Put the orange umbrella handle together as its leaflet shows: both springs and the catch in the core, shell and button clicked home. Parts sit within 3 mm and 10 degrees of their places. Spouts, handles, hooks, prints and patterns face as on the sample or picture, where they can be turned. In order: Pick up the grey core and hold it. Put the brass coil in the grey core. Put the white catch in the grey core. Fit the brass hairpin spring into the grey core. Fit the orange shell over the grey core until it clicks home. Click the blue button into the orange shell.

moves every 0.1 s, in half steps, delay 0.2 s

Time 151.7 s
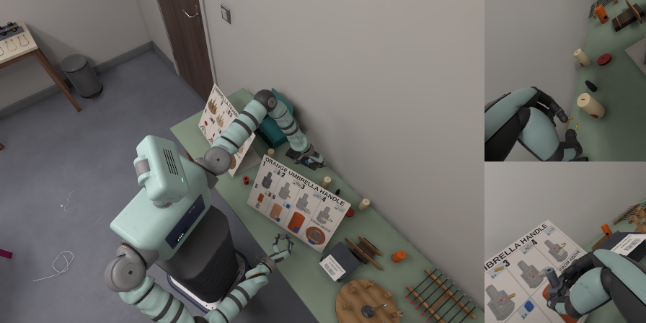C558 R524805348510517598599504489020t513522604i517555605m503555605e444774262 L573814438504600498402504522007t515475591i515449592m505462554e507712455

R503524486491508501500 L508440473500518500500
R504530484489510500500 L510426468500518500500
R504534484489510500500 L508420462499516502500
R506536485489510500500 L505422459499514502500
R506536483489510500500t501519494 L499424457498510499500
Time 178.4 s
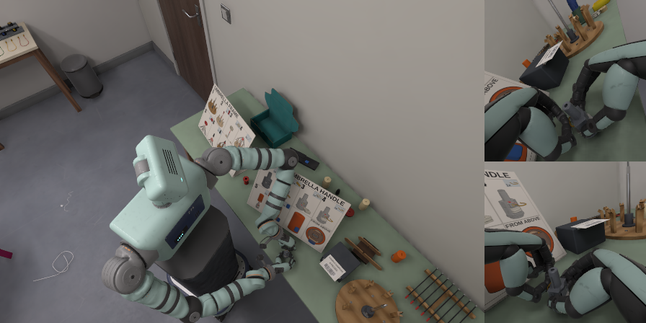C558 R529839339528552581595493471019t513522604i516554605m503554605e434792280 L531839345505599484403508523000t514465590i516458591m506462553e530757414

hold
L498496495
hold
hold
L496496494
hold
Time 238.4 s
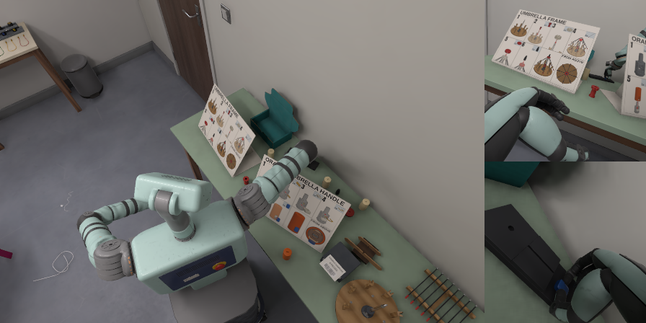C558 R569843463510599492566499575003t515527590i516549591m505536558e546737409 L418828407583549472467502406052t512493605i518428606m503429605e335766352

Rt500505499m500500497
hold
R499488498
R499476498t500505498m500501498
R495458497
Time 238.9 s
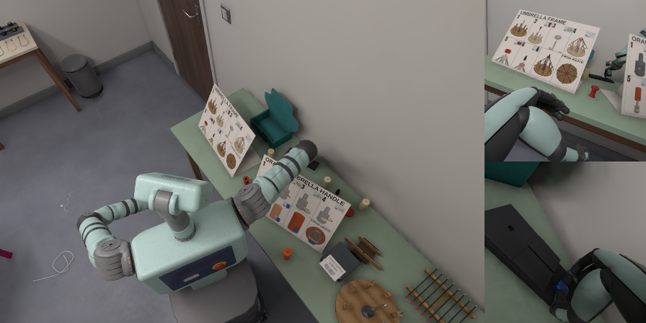C558 R569843463510599492566499575003t515527590i515549592m505536555e546737409 L418828407583549472467502406052t512493605i518428606m503429605e335766352

R489442497498502501500e509452494
R476430502492508502500e501444498
R460422506486514502500e495446503
R450420507482518503500
R444424506482520503500
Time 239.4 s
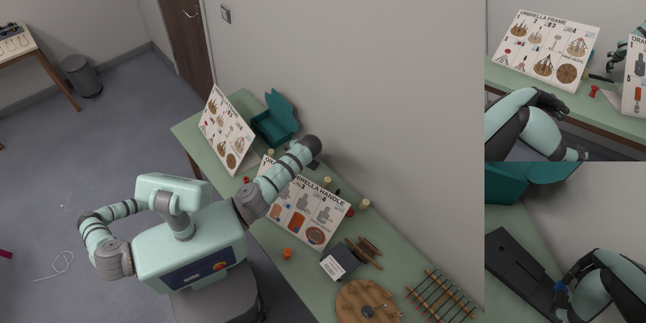C558 R565829464509599488569502573004t515527590i515549592m505537553e548727407 L418828407583549472467502406052t512493605i518428606m503429605e335766352

R441426503482518503500
R438424502482516503500
R435426496484514502500
R434428492488512501500
R433430489490512501500
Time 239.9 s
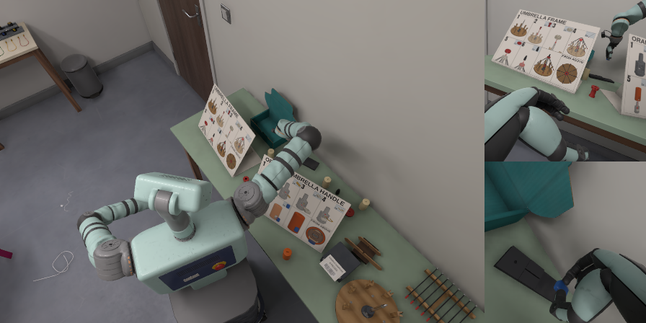C558 R549809465504596472579514559004t515527590i515549592m505537553e546715408 L418828407583549472467502406052t512493605i518428606m503429605e335766352

R430432485490510501500
R428436484492508502500
R427438480494506502500
R426442476494504502500
R425444472496504501500
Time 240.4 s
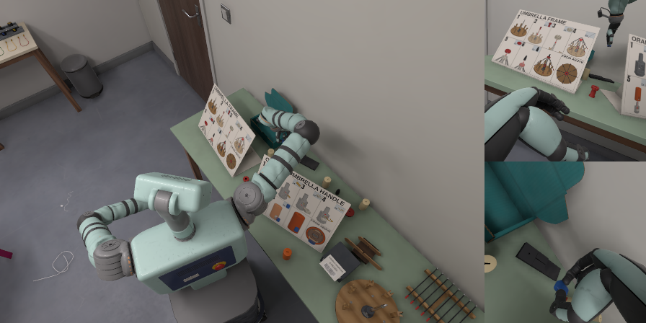C558 R530791461499593464584520550004t515527590i515549592m505537553e543707408 L418828407583549472467502406052t512493605i518428606m503429605e335766352

R422448471
R422452469e473472509
R421454465501500502500
R420458461
R419462459502500501500
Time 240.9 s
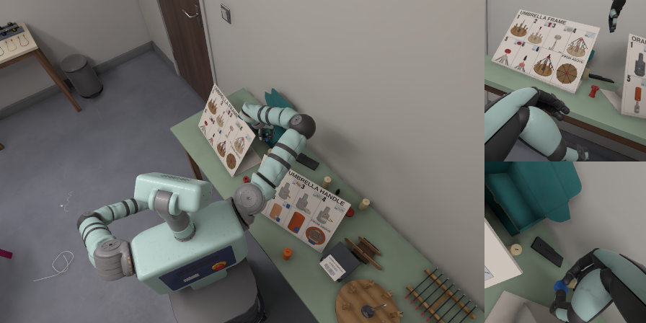C558 R509778454498593463585521549004t515527590i515549592m505537553e538701409 L418828407583549472467502406052t512493605i518428606m503429605e335766352

R419468459502500501500
R417474458503498503500
R416482454505498503500
R416488454505500503500
R418494453505502505500
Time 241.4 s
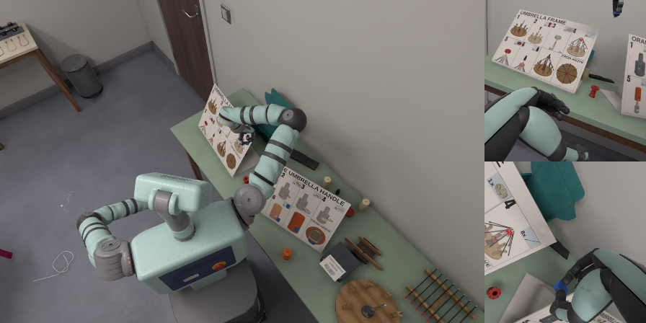C558 R487770443497594466584521550004t515527590i515549592m505537553e531695412 L418828407583549472467502406052t512493605i518428606m503429605e335766352

R420502453503502505500
R424508456503502505500
R437514463503502505500
R451514469503502505500
R467510478501502504500
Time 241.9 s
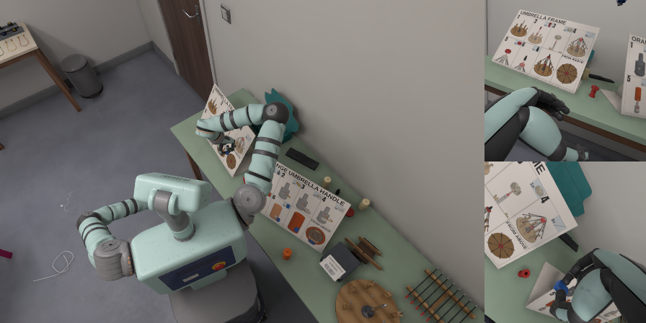C558 R465770431494595471584521550004t515527590i515549592m505537553e517694419 L418828407583549472467502406052t512493605i518428606m503429605e335766352

R479506485501502504500
R490502492
hold
hold
hold
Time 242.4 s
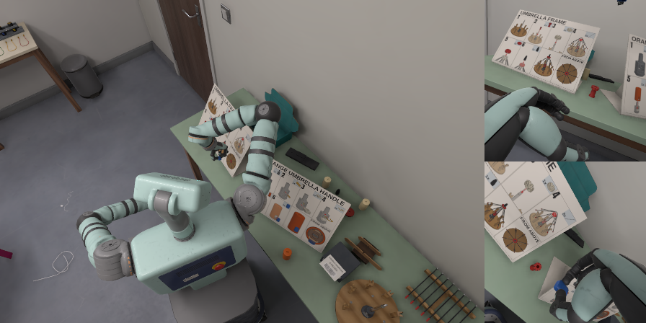C558 R458773427491596472584522549004t515527590i515549592m505537553e510697422 L418828407583549472467502406052t512493605i518428606m503429605e335766352

hold
hold
R502498499
hold
R501498498
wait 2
B499500497
B497500487
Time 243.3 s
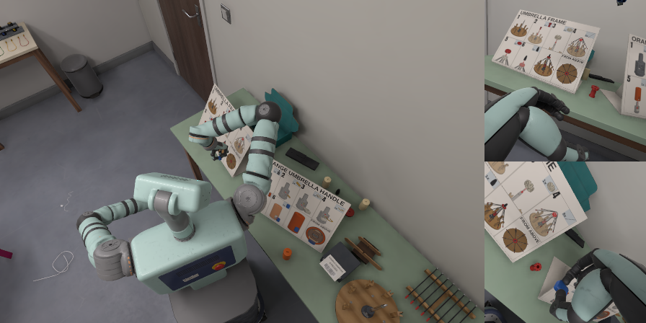C558 R459773427491596472584523549004t515527590i515549592m505537553e511697422 L418828407583549472467502406052t512493605i518428606m503429605e335766352

B493500473
B489500459
B486500447
B484500438
B482499432
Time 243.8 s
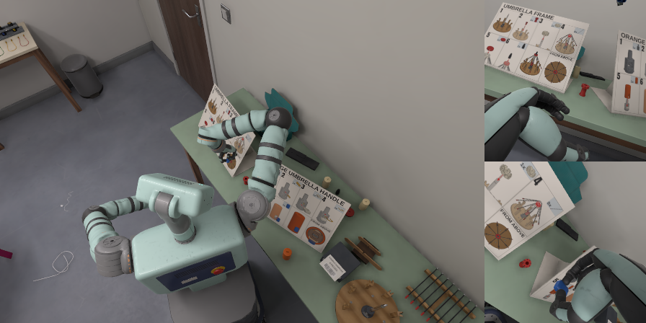C558 R470773422488596473588522541004t515527590i515549592m505537553e519697414 L428828406580549464458502409052t512493605i518428606m503429605e339766358

B481500429
B481500429
B482500432
B484500438
B486500446
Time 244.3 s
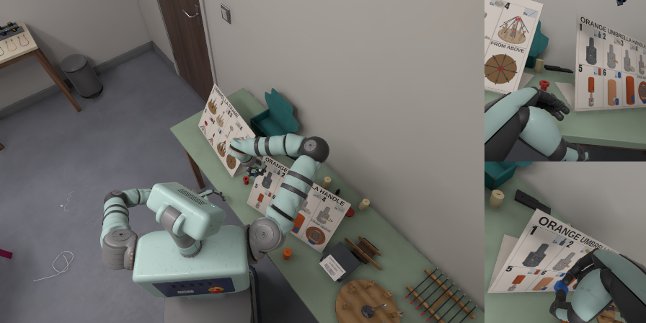C558 R500773402481596477596523516004t515527590i515549592m505537553e544697382 L455828397567549444435502424052t512493605i518428606m503429605e355766375

B489500458
B493500471
B497500485
B499499492
B499496486
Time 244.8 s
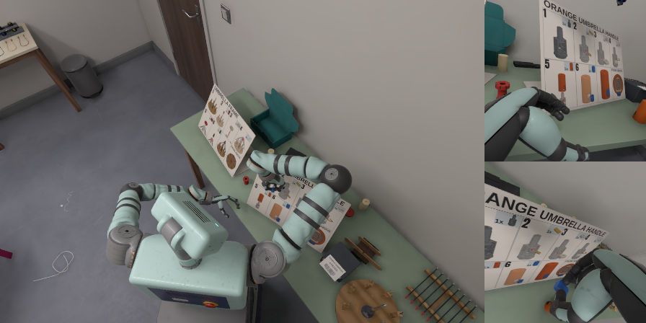C558 R515773386478596481597523500004t515527590i515549592m505537553e556697356 L469828388557549434424502435052t512493605i518428606m503429605e370766384

B498492472
B497489457
B496486446
B496484437
B496483432
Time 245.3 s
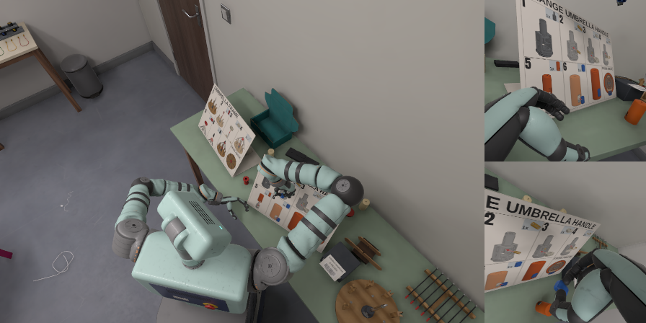C558 R526773377476596483597522490004t515527590i515549592m505537553e564697344 L482828384550549428417502444052t512493605i518428606m503429605e380766389

B495482429
B495482430
R497496496 B495484435
B496486442
B497488452
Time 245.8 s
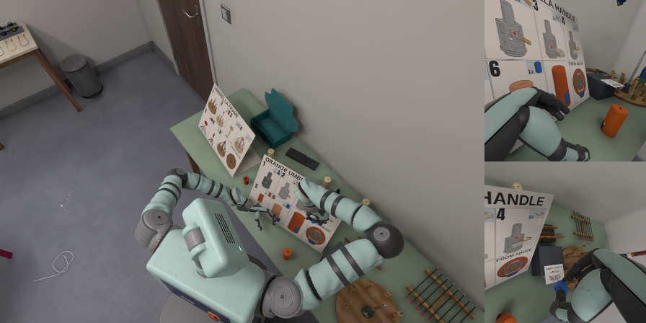C558 R553773349472596490591523465004t515527590i515549592m505537553e580697309 L512828368529549418405502467052t512493605i518428606m503429605e414766399

B498491465
B498494479
hold
hold
hold
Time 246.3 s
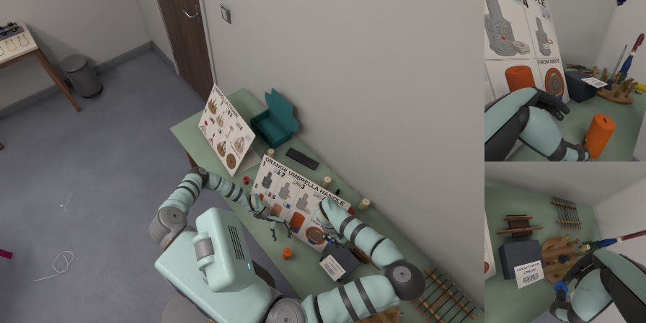C558 R564773331471596494585523452004t515527590i515549592m505537553e585697284 L525828356517549415402502481052t512493605i518428606m503429605e436766401

hold
hold
hold
L505498489504504501500
L510500478506510502500
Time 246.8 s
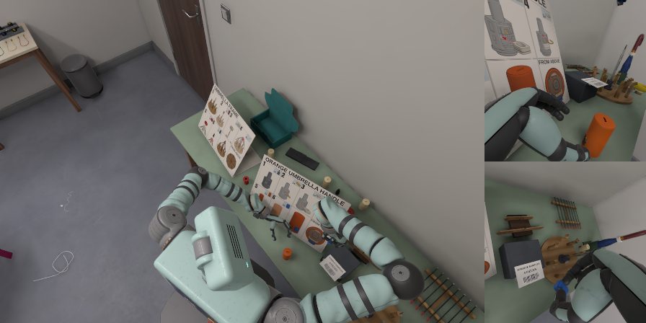C558 R563773332471596494585523453004t515527590i515549592m505537553e585697284 L525828356518549415402502481052t512493605i518428606m503429605e436766400

L515502469508514502500
L518502459510516503500
L518504457510516503500
L516508459510514503500
L508510465506508502500
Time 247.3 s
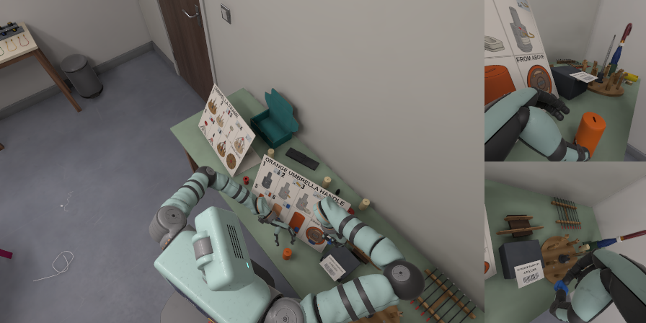C558 R563773332471596494585522453004t515527590i515549592m505537553e585697284 L528829348507555416400501492052t512493605i518428606m503429605e444764399

L502512471502504501500
L498512477
L499510483
L499504489
hold
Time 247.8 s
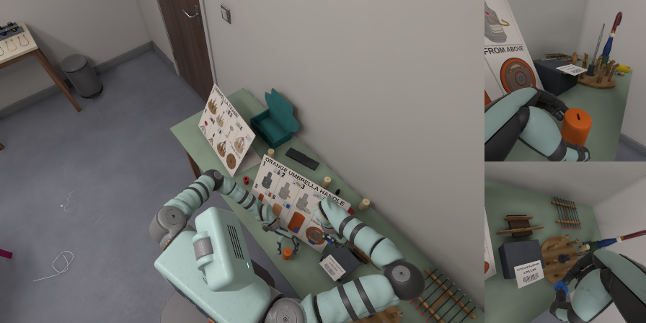C558 R563773332471596494585523453004t515527590i515549592m505537553e585697284 L530833340502557418400500498052t512493605i518428606m503429605e452765396

hold
Li500502500m500503500
Lt500497500i500504500m500505500
hold
Li500504500m500505500
Lt500497500i500505500m500505500
Li500505500m500505500
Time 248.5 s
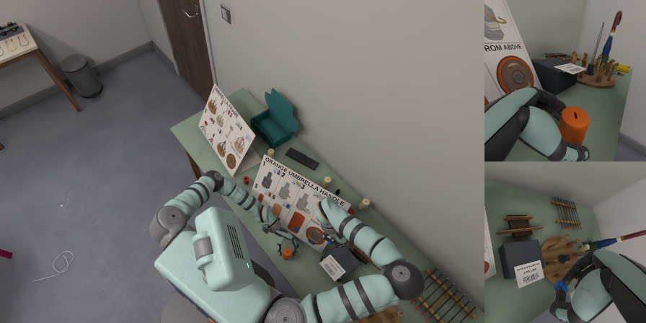C558 R563773332471596494585523453004t515527590i515549592m505537553e585697284 L530834340502557418400500498047t512492605i518431606m503433605e452766395

Lt500497500i500505500m500505500
Lt500497500i500506500m500505500
Lt500496500i500506500m500505500
Lt500495500i500506500m500502500
Lt500500499i500506500m501500500
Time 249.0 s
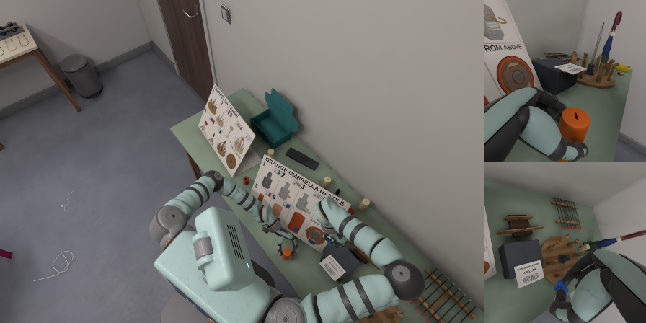C558 R563773332471596494585523453004t515527590i515549592m505537553e585697284 L530834340502557418400500498037t513488605i518438606m503440605e452766395

Lt500496499i500503499m500502499
Lt501490498i500506498m500504499
Lt501482497i500509497m500506498
Lt502481497i500510497
Li499511497m501506498
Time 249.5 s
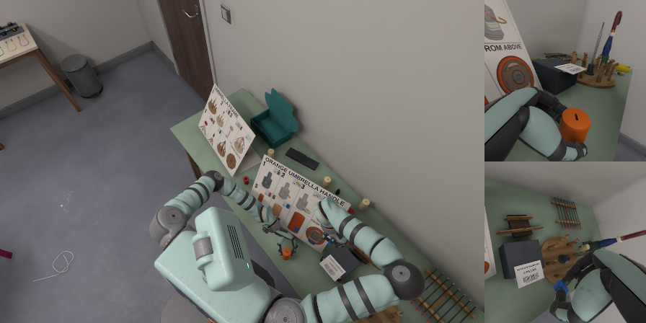C558 R563773332471596494585523453004t515527590i515549592m505537553e585697284 L530834340502557418400500498033t512488604i518443605m503441605e452766395

Lm500507498
hold
hold
hold
L498484499
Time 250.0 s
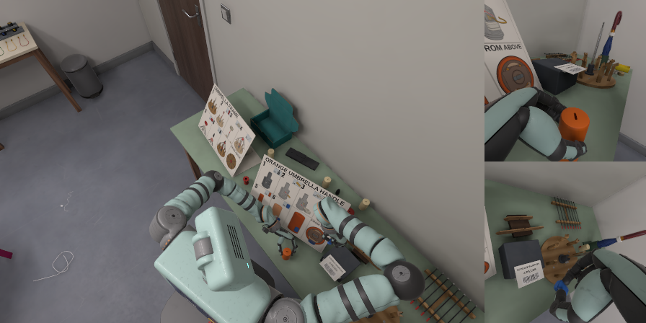C558 R563773332471596494585523453004t515527590i515549592m505537553e585697284 L530834340502557418400500498032t513487604i517443605m503442605e452766395

L498472499502500499500
L499470498507500496500
L501474496516502494500
L503484497524504490500
L505496495529504487500t500482496m501506498
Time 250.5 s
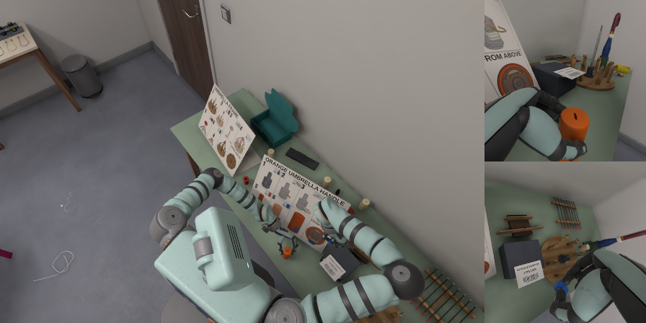C558 R563773332471596494585523453004t515527590i515549592m505537553e585697284 L530830339503560420400501498032t513487604i517443605m503442605e452763397

L506500493533504486500
R496500499 L506500493533504486500
R493510502501500498500 L504502493533504486500
R488522505 L504502495533504486500
R481536507499500496500t499504498 L505500495533504486500
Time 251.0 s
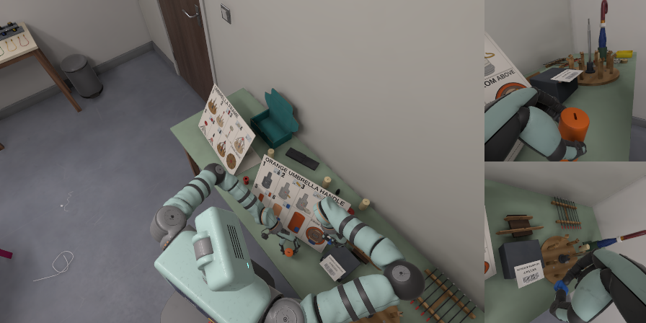C558 R563773332471596494585523453004t515527590i515549592m505537553e585697284 L532829339508579439401512503032t512487604i517443605m504442605e455757399

R476548510498500493500 L506500493532506488500
R476552512500500494500 L504502493532504488500
R476552512500500494500 L504502493533504486500e529486487
R476552512500500494500 L504502493533504486500e531486486
R476554512500500494500 L504502493533504486500e530490483
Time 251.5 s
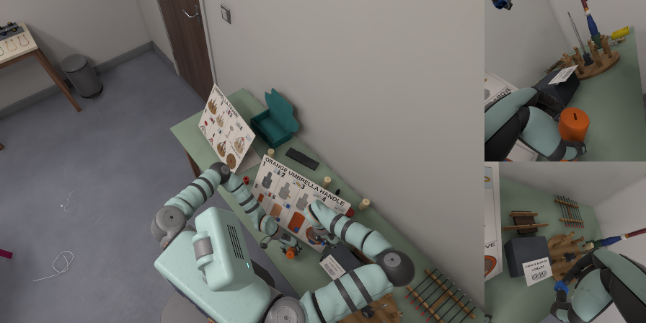C558 R559785334475597493586518452004t514527590i515549592m505537553e584704294 L535831338517592466403522513032t512487604i517443605m504442605e461753397

R474554509500500494500 L504504493533504486500e526496482
R476552512500500494500 L504502493532504488500e526498480
R476552512500500494500 L504502493532504488500e524502480
R476552512502500494500 L504504495533504486500e522506479
R476552512502500494500 L504504493533504486500
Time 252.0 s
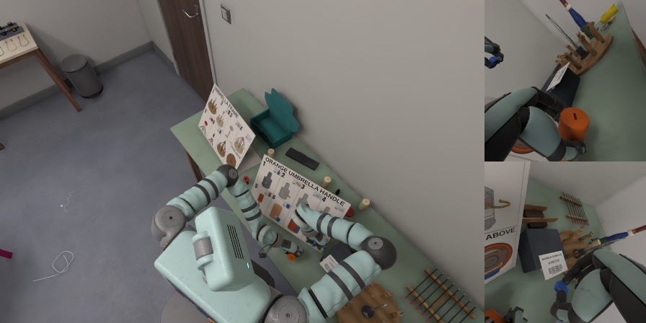C558 R553801338481598491587512452004t513527590i515549592m505537553e580715307 L537833338528596495407528525032t512487604i517443605m504442605e469751392

R476552510500500494500 L504506493533504486500e510524480
R476552510500500494500 L504504493531504486500e498534485
R476552512499500496500 L504504493530504488500e492540485
R478550510499500496500 L504506493528504489500e490540485
R481546507501500496500 L504506495526504489500
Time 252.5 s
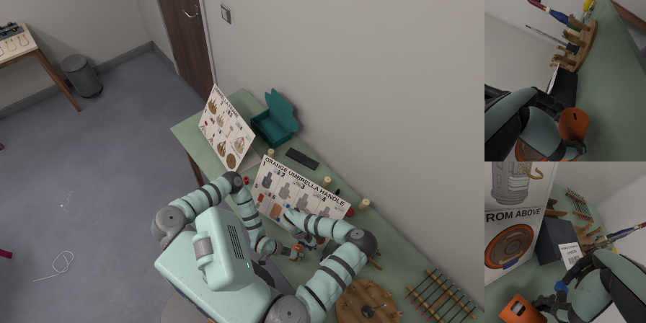C558 R547816341487599491587507452004t513527590i515549592m505537553e574728317 L539835337540589523412530538032t512487604i517443605m504442605e472756387

R489542503501500496500 L501506496521502491500
R496536501 L501510496514502494500
R498526499 L501514498
R499518498 L499514498502500499500e491520495
R498508499 L498508499
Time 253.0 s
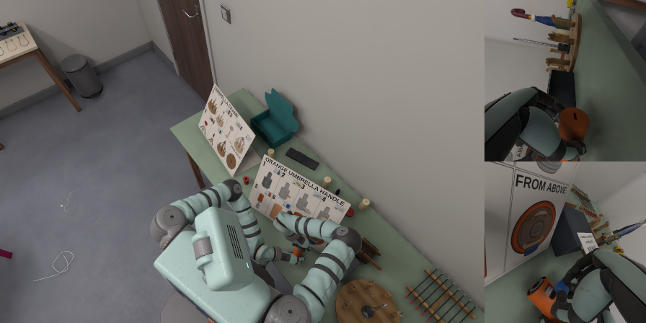C558 R543830343491599490588504452004t513527590i515549592m505537553e568738322 L540837337548578540416528546032t512487604i517443605m504442605e471764383

R498500499
hold
hold
R498500499 L499500498498500499500
R498504499501502498500 L498502499
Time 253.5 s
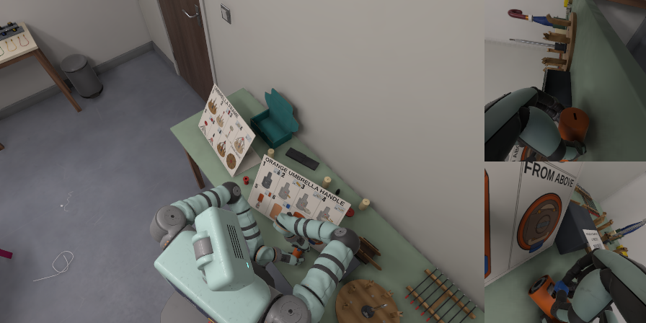C558 R543833343490599490588504452004t513527590i515549592m505537553e567741322 L540839337549577540416528547032t512487604i517443605m504442605e470767382

R498508499499504496500 L498502499499500498500
R498508499499504496500 Lt502482497i500511497m500507498
R499508498499504498500
R501506498501504498500
hold
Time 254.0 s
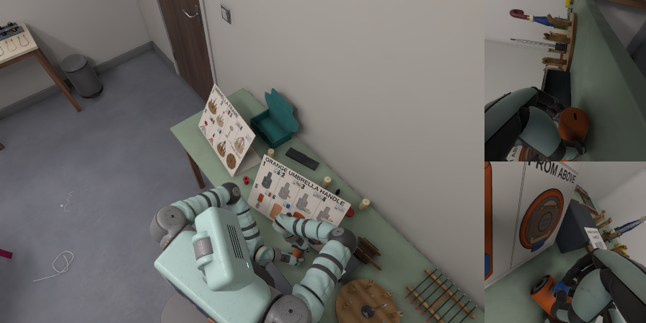C558 R543835343492599490586502450004t513527590i515549592m505537553e566742323 L540840337550577540417530546032t512487604i518443605m503442605e470768382

R498498499
hold
Rt501504499
L498496499
hold
hold
